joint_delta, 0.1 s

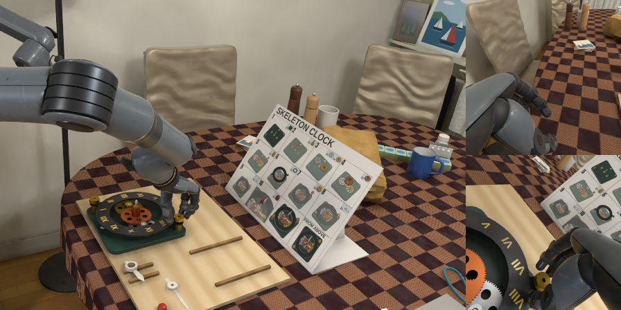R joints 91 83 -117 105 -116 23 -132, 540 -271 68, 1 -3 -100, 98 22 0, 31, tips 17 23 124, 26 70 125, 6 70 124, -13 41 67. L joints 75 94 -82 131 -127 46 -65, 496 167 175, 18 -51 -84, -87 -48 10, 13, tips 16 -26 123, 25 -67 125, 6 -43 74, -13 -40 67. Torso joints 618. Base. Camera -12 -1092 736, 59 68 -44, 79 -61 11

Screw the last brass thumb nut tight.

R502499492489530484467501t500501500i500500500m500501500r500500500 L500500500500500499500501t500500500i499500500m500500500r500500500 B500500500
